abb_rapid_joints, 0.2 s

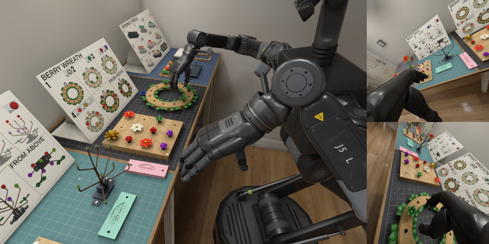R joints 44 77 -25 115 89 -68 -8, 448 -328 91, 0 0 -100, 78 62 0, 42, tips 16 19 125, 23 75 125, 6 75 125, -10 40 66, -21 39 60. L joints 101 77 -50 122 87 -100 43, 400 337 272, 0 0 -100, -100 0 0, 96, tips 15 12 123, 21 -106 124, 4 -106 125, -13 -107 122, -28 -104 102. Torso joints 196. Base. Camera 480 663 633, -4 -80 -61, -100 4 2
T_ROB_R: MoveAbsJ [44.1,76.5,-25.2,115.0,89.5,-68.0,-7.7], vmax, fine, tool0;
T_ROB_R: g_MoveTo 41.7;
T_ROB_R: Set_thumb [16.1,18.6,125.1];
T_ROB_R: Set_index [23.3,75.1,125.1];
T_ROB_R: Set_middle [6.1,75.5,124.9];
T_ROB_R: Set_ring [-10.2,39.8,66.0];
T_ROB_R: Set_little [-21.2,38.8,59.8];
T_ROB_L: MoveAbsJ [101.2,76.8,-49.7,122.2,87.4,-99.9,42.5], vmax, fine, tool0;
T_ROB_L: g_MoveTo 96.0;
T_ROB_L: Set_thumb [15.1,12.0,123.1];
T_ROB_L: Set_index [21.1,-105.7,124.2];
T_ROB_L: Set_middle [4.0,-106.2,125.3];
T_ROB_L: Set_ring [-12.5,-106.9,121.5];
T_ROB_L: Set_little [-28.1,-104.4,102.2];
Set_torso [196.2];
Set_base [0.0,0.0,0.0];

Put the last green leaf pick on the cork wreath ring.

T_ROB_R: MoveAbsJ [53.2,64.6,-30.0,113.7,82.6,-75.9,-4.0], vmax, fine, tool0;
T_ROB_R: g_MoveTo 41.8;
T_ROB_R: Set_thumb [15.7,18.2,124.9];
T_ROB_R: Set_index [23.3,75.2,125.1];
T_ROB_R: Set_middle [6.1,75.6,124.8];
T_ROB_R: Set_ring [-10.3,39.8,65.7];
T_ROB_R: Set_little [-20.9,38.7,59.9];
T_ROB_L: MoveAbsJ [101.3,76.8,-49.7,122.2,87.5,-99.9,42.5], vmax, fine, tool0;
Set_base [-0.1,0.0,0.0];
